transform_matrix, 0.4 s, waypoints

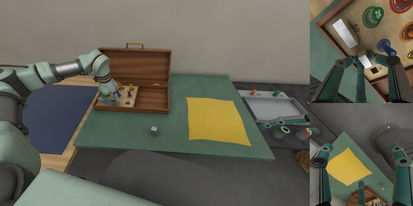R 336 -333 1058, 0 1 -100, -50 87 0, 142, tips 0 -82 147, 71 41 147, -71 41 147. L 478 352 899, 1 -2 -100, 99 17 1, 14, tips 0 26 147, 5 -7 146, -7 -6 144. Base. Head 15 48. Camera 101 20 1387, 64 17 -75, 25 -97 0
right matrix: -0.867 -0.497 -0.001 0.336 -0.497 0.867 0.005 -0.333 -0.002 0.005 -1.000 1.058; gripper: 0.142; thumb: 0.000 -0.082 0.147; index: 0.071 0.041 0.147; middle: -0.071 0.041 0.147
left matrix: -0.166 0.986 0.012 0.478 0.986 0.166 -0.017 0.352 -0.019 0.009 -1.000 0.899; gripper: 0.014; thumb: 0.000 0.026 0.147; index: 0.005 -0.007 0.146; middle: -0.007 -0.006 0.144
base: 0.000 0.000 0.000
head: 0.255 0.839

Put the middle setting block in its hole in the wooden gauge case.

right matrix: -0.867 -0.497 -0.001 0.336 -0.497 0.867 0.006 -0.333 -0.002 0.006 -1.000 1.058
left matrix: -0.149 0.989 0.011 0.472 0.989 0.150 -0.013 0.339 -0.015 0.009 -1.000 0.948; gripper: 0.048; thumb: 0.000 0.040 0.146; index: 0.029 -0.018 0.145; middle: -0.028 -0.017 0.146
head: 0.252 0.839
